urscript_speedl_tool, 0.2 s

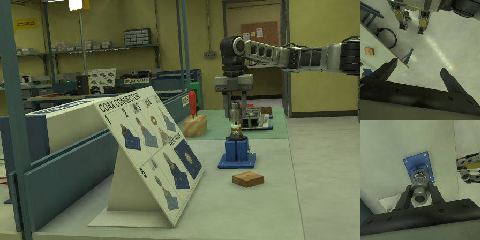R 162 190 1263, -1 100 0, 96 1 -29, 41. L 454 -32 743, 0 100 0, 39 0 -92, 110. Camera 347, -1 15 99, 100 7 0

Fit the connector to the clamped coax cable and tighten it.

speedl(in_tool([0.002, -0.001, 0.022, 0.00, 0.00, 0.00]), a=5) # right
rq_move(188) # right
speedl(in_tool([0.000, 0.000, 0.000, 0.00, 0.00, 0.00]), a=5) # left
rq_move(0) # left
